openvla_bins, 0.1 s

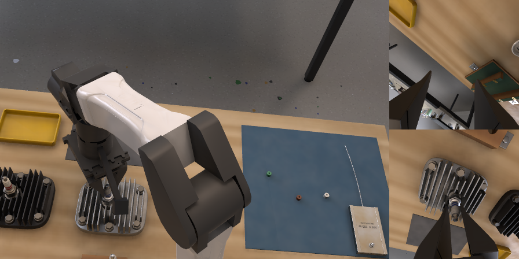R -157 110 835, -13 55 82, -85 37 -38, 21. L -569 -42 816, 11 10 99, -92 39 6, 75. Camera 832, 12 -56 -82

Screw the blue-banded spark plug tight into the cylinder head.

128 129 129 133 103 90 71 128 128 128 128 128 128 255
